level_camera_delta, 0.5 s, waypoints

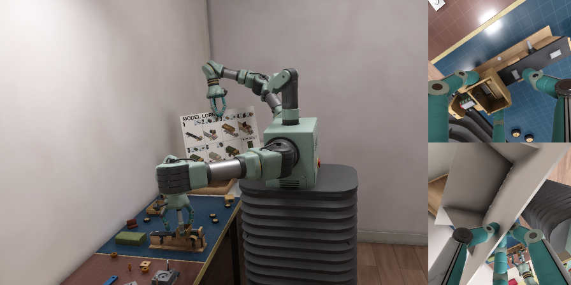R 1 312 1957, 10 97 -24, 38 -26 -89, 0, tips 0 -8 146, 5 5 146, -5 5 146. L -177 626 1316, 0 100 0, -96 0 29, 68, tips 0 45 146, 34 -22 146, -34 -22 145. Base. Camera 704, -2 23 97, 100 8 0

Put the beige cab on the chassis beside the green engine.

R500498499500500500527t500523484i473483475m526482475 L502477499500500500487t500500500i485499498m514498498 B500500500
